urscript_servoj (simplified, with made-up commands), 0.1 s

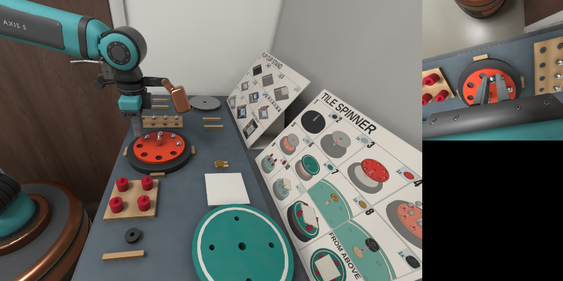R joints 25 -1 103 0 79 -5, 586 -245 89, 0 1 -100, 35 94 1, 16. Base. Camera 526 -763 422, 42 69 -59, 88 -46 7
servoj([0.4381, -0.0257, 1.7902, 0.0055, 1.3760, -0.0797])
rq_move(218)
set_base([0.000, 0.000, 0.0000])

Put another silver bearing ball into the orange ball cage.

servoj([0.4746, -0.0139, 1.8113, -0.0033, 1.3425, -0.1154])
rq_move(231)
set_base([0.000, 0.000, -0.0002])
